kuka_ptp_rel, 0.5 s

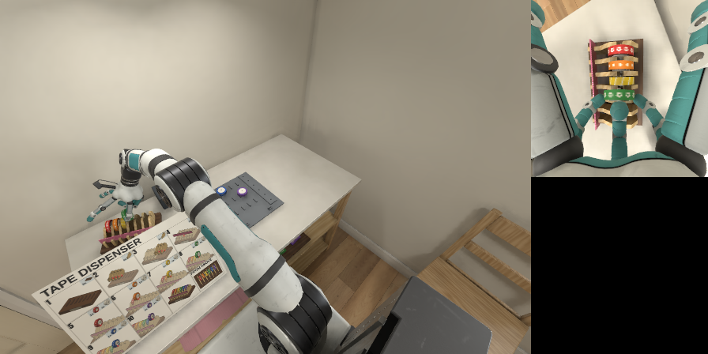R joints -6 60 54 30 62 73, 789 183 903, 8 45 -89, 18 -88 -43, 98, tips 0 -119 127, 112 -37 129, 18 27 148, 12 -17 93, -32 -9 148. Torso joints 647. Base. Camera 5 131 1599, 54 -50 -68, -67 -74 0

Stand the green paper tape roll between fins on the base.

PTP_REL {A1 0.12, A2 0.19, A3 0.85, A4 0.70, A5 -1.28, A6 -0.56}
GRIP(83.4)
